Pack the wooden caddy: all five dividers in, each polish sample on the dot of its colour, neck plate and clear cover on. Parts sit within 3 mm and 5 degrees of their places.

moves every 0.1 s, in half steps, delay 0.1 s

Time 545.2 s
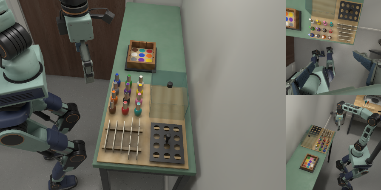C549 R463618387500600500535500406138e386538426

hold
B500500495
B501499483
B503498467
B504497452
B504496441
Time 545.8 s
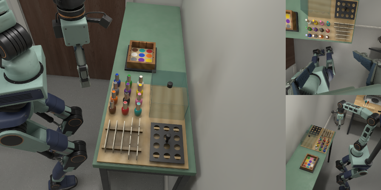C549 R461618381500600500528500404138e386538426

B505495434
B505495433
B505496433
B504496440
B504497452
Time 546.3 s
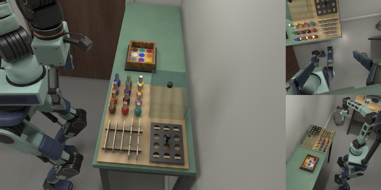C549 R452618361500600500504500400138e391538423

B503498467
B501499482
hold
hold
hold
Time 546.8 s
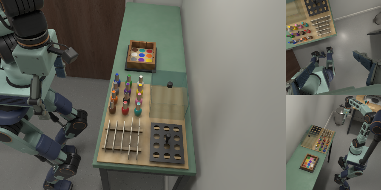C549 R448618355500600500495500400138e392538421

hold
hold
R517494503500502500460
R535490504500508500460
R551494507500518500460
R560500508500530500460
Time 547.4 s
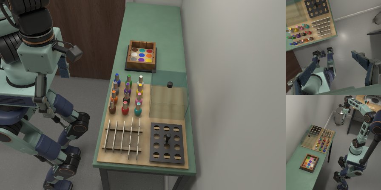C549 R451617356500600500493500400125e393537420

R559506510500534500460
R556508508501536498460
R554510507499536497460
R553516508499536497460
R553520508500536500462
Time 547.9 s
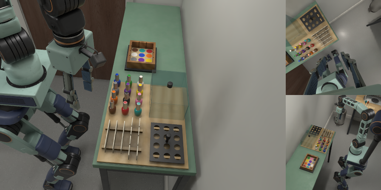C549 R467619358500600500462500408054e401538414

R551522507500536500500
R551524507501536498500
R547528507501536498500
R547532507499536497500
R545534506498536499500
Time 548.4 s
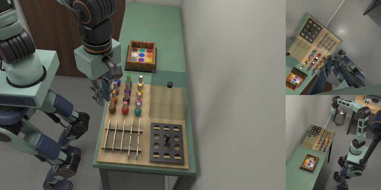C549 R481625360499600501433500426016e409539407

R543534507500536500500
R541538506501536498500
R536542505499536497500
R535544504498536499500
R532544505500534500500
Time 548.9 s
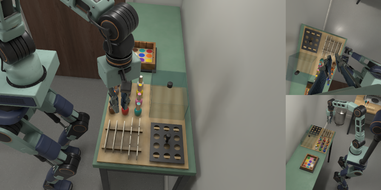C549 R492635362500600500412500453016e418542402

R530546504501536498500
R526548504499536497500
R523552504498536499500
R521556503500536500500
R515558502501534498500
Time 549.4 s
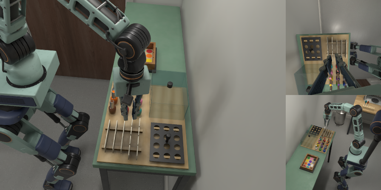C549 R500649363500600500401500486016e427546399

R509554501501524498500
R506546501498512499500
R503534502e509508489
R502518501e502504489
Re500500496
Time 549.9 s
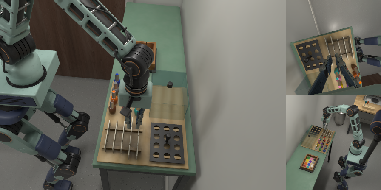C549 R503662364500600500400500504016e434549396

hold
R500500500
hold
R498502499
R494516499500502500500
R491534499
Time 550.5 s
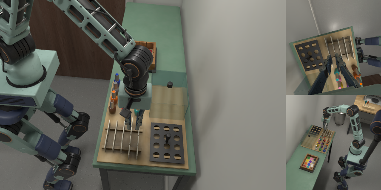C549 R503663363500600500400500504016e434549396

R491550499
R494558499
R496556500
R500544500501502498500
R500530500
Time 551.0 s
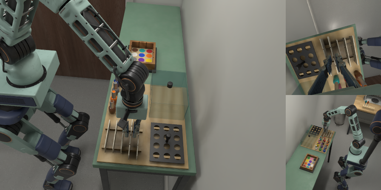C549 R501677363500600500400500505016e438552393

R498518499500500500500
hold
hold
R500500500500500500484
hold
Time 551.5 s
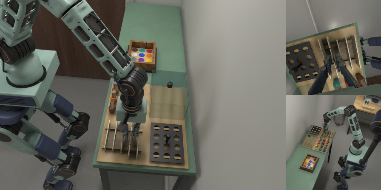C549 R501680363500600500400500506016e440554392

hold
hold
hold
hold
hold
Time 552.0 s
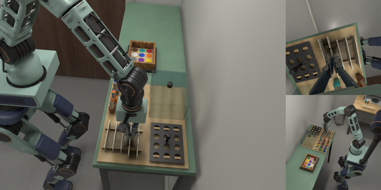C549 R501680363500600500400500506002e440554392

hold
R500480500
R501460503
R501440510
R502428524
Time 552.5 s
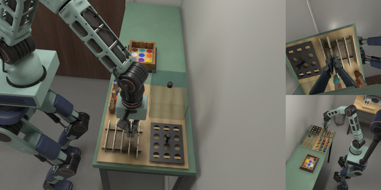C549 R501674364500600500400500506002e438553393

R501440557
R503460588
R504476603
R506484606
R505492608
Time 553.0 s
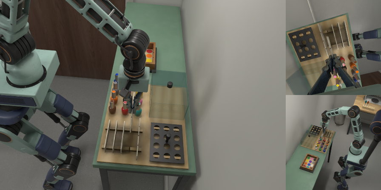C549 R502662384500600500400500506002e430546403

R505496605
R505498605
R505500605
R504500610
R504500607
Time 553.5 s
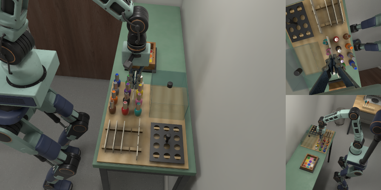C549 R503661413500600499400500506002e429544413

R505500605e508504519
R506500606
R505500605
R503500609503498499500
R504500607
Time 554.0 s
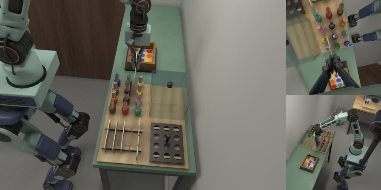C549 R504661442500600499400500506002e431545420

R505500605
R506500606
R505500605
R503500604
R504502595
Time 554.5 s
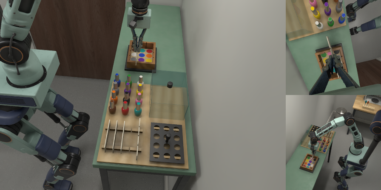C549 R505661471500600500400500505002e438549430

R503508576
R501514552
R502514527
R500510507
hold
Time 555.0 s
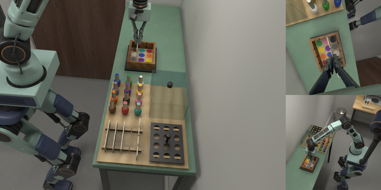C549 R505664486500600500400500505002e443554438

hold
R501500498
hold
hold
R505502496
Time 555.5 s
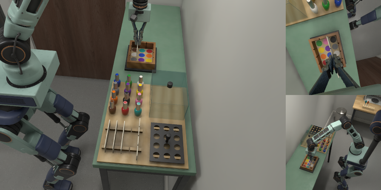C549 R505664486500600500400500505002e443554438

R509504493499502502500
R508506495
R503510499
R500514500
R500518500
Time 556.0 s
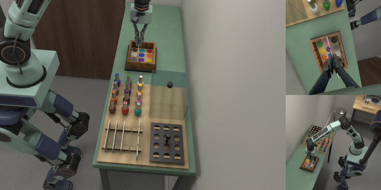C549 R506666485499600500400499506002e445555438

R500520500e512506496
R500518500
R500516500
R500518500
R500524500
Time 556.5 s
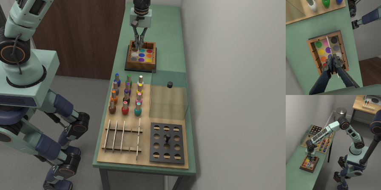C549 R506671485499600500400499506002e447557438

R500528500
R500528500
R500526500
R500520500
R500514500
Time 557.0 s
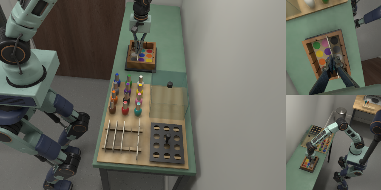C549 R506678485499600500400499506002e450559440

R500508500
R500504500
hold
hold
R500502500500500500510
hold
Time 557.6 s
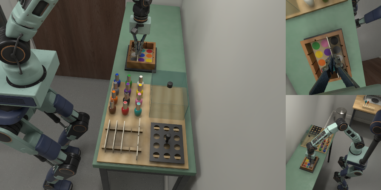C549 R506679485499600500400499506002e450560440

R500502500
hold
R500490500
R500472500
R500448496
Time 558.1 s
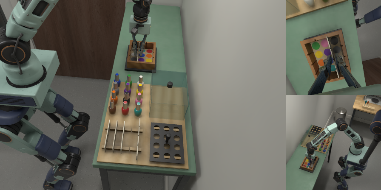C549 R506679485499600500400499506016e450560440

R502426489
R502428466
R500448430
R500476402
R501490393
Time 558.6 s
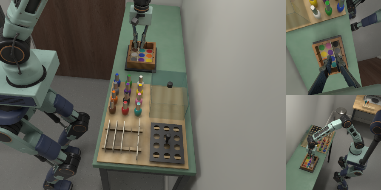C549 R507663477500600500400500506016e442552434

R501498393
R501500389
R500500391
R500500391e485490459
R502500392
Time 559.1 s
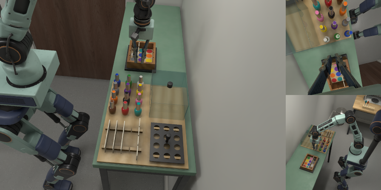C549 R507662447500600500400500506016e436547423

R503500390
R501500393
R499500392
R500500391
R501500393
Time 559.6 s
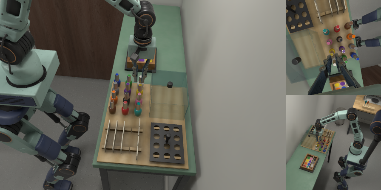C549 R507662418499600500400499506016e433546413

R501500393498500499500
R501502393
R502504392
R502508392
R501516393
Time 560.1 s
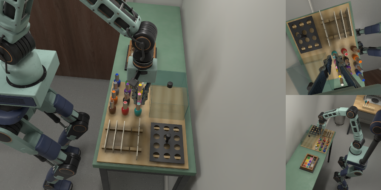C549 R508662389500600500400500506016e434548404

R499524400e516522454
R500530414e515522455
R501532440
R501528468
R500520488
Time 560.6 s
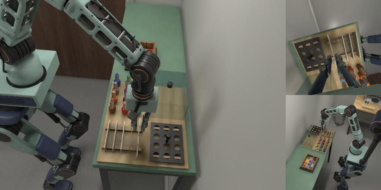C549 R508669364500600501400500506016e439553393

R499512497
hold
hold
hold
R500514500
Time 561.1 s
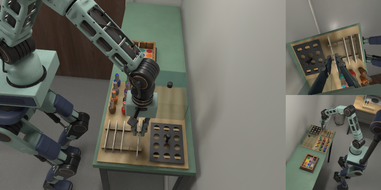C549 R508672363500600500400500506016e441555392

R499528497
R501536498
R500534500
R500526500
R500516500
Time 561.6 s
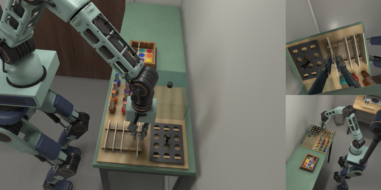C549 R508679363500600500400500506016e443557391

hold
R499502502
R500500500500500500484
R500500500
hold
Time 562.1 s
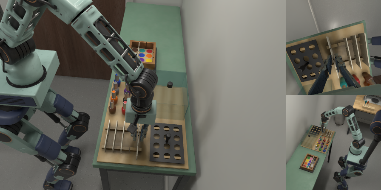C549 R508681363500600500400500506009e444558390

hold
hold
hold
hold
hold
R500480500
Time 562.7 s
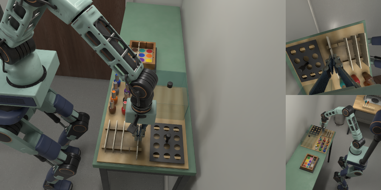C549 R508681363500600500400500506002e444558390

R500458500
R501430503
R500416512
R502418543
R507436579
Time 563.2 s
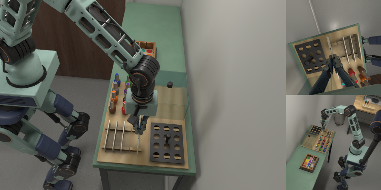C549 R508667364500600500400500506002e439553394

R508458600
R508472607
R508484607
R509492610
R508498612e496494526
